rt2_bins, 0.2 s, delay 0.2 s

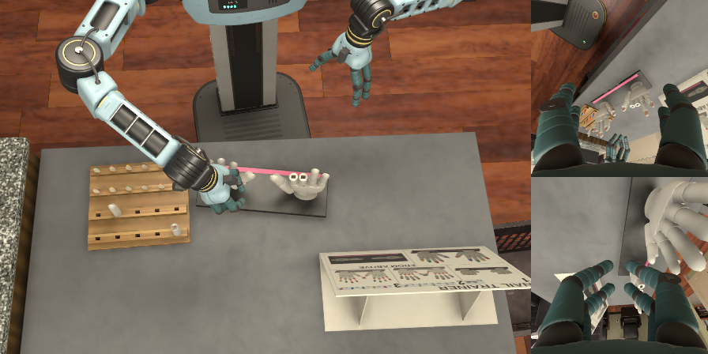R 553 -108 191, 1 38 -93, -99 15 5, 15, tips 19 -15 131, 19 16 131, -19 14 131, -19 -15 131. L 343 175 276, 15 -22 -96, 81 58 0, 112, tips 18 66 131, 19 -66 131, -19 -66 131, -19 66 131. Base. Camera 994 -103 1445, -35 6 -93, 16 99 0

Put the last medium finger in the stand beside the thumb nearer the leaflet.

0 131 98 115 131 132 126 222 128 128 128 128 128 128 128 128 128 128 128 128 128 128 128 128 128 128 0 128 128 128 128 128 128 128 128 128 128 128 128 128 128 128
